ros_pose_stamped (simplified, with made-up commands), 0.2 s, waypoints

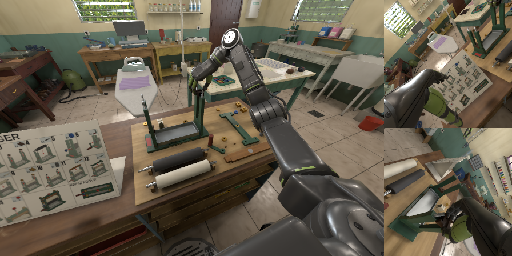R 605 -257 260, 29 1 -96, -3 100 1, 23, tips 15 28 124, 21 66 125, 4 66 125, -13 61 121, -27 63 109. L 352 327 344, 1 0 -100, -97 26 -1, 96, tips 15 12 123, 21 -106 124, 4 -106 125, -13 -107 122, -28 -104 102. Base. Head -21 42. Camera 101 -29 531, 69 -27 -67, -36 -93 0
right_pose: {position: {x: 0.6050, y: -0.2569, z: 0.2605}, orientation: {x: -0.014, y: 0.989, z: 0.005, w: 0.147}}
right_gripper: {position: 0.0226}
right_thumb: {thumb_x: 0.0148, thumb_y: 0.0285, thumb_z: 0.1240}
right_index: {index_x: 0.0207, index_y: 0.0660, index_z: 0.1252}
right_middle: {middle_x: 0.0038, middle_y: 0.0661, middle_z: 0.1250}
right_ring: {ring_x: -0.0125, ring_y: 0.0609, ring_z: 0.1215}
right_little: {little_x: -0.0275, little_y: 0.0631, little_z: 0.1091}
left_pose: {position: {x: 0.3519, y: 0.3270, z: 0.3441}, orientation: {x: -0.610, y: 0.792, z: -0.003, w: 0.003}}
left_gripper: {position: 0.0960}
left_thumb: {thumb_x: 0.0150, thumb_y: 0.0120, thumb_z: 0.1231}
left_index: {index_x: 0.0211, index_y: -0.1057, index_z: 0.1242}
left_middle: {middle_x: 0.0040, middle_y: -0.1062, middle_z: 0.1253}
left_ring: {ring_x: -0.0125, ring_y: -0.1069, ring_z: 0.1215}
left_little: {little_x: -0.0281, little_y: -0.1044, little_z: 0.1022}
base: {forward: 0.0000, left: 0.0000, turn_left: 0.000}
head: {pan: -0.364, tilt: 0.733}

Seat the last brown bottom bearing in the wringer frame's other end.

right_pose: {position: {x: 0.6048, y: -0.2570, z: 0.2540}, orientation: {x: -0.014, y: 0.989, z: 0.003, w: 0.146}}
right_gripper: {position: 0.0069}
right_thumb: {thumb_x: 0.0157, thumb_y: 0.0426, thumb_z: 0.1200}
right_index: {index_x: 0.0205, index_y: 0.0586, index_z: 0.1235}
right_middle: {middle_x: 0.0048, middle_y: 0.0600, middle_z: 0.1230}
right_ring: {ring_x: -0.0125, ring_y: 0.0604, ring_z: 0.1214}
right_little: {little_x: -0.0276, little_y: 0.0642, little_z: 0.1091}
left_pose: {position: {x: 0.3520, y: 0.3269, z: 0.3441}, orientation: {x: -0.610, y: 0.792, z: -0.003, w: 0.004}}
base: {forward: 0.0000, left: 0.0005, turn_left: 0.000}
